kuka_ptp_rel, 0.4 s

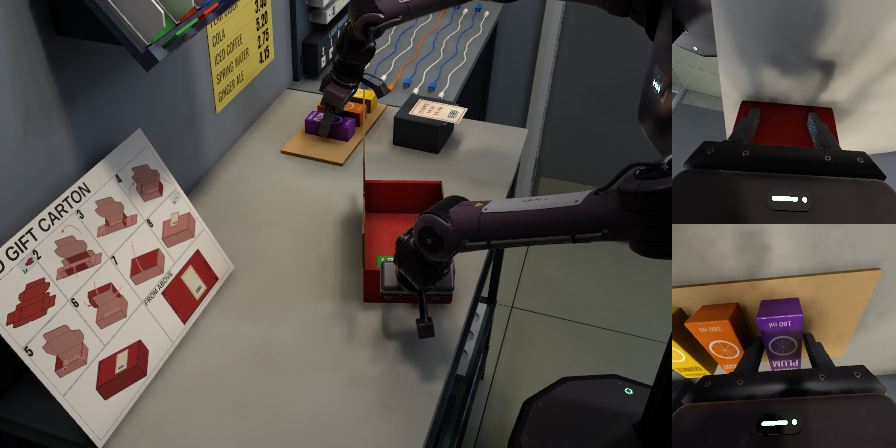R joints 87 45 -111 47 -55 4 123, 649 -488 34, 27 -14 -95, 44 90 -1, 58. L joints 91 37 -118 80 -38 31 47, 545 101 39, -5 -57 -82, 100 -9 0, 69. Torso joints 764. Base. Camera 727 1039 891, -5 -80 -60, -100 6 -1

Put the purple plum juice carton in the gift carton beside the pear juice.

R: PTP_REL {A1 -0.12, A2 -0.14, A3 0.00, A4 -0.30, A5 0.00, A6 0.19, A7 -0.07}
R: GRIP(50.2)
